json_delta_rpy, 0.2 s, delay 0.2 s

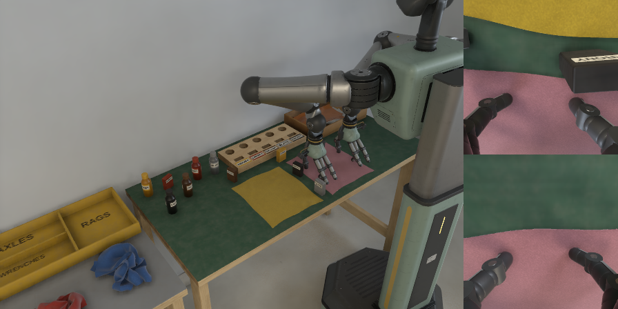R 318 33 22, -1 1 -100, -99 -14 1, 65, tips 0 -42 145, 23 102 129, 0 40 146, -23 101 131. L 294 226 22, 0 0 -100, 99 14 0, 65, tips 0 42 145, 23 -101 131, 0 -40 146, -23 -102 129. Base. Camera -824 1104 1083, 75 -34 -57, -45 -89 -6

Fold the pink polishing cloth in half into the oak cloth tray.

{"right": {"grip": 0.52}, "left": {"position": {"x": 0.7, "y": -0.4, "z": 0.0}, "grip": 0.52}}
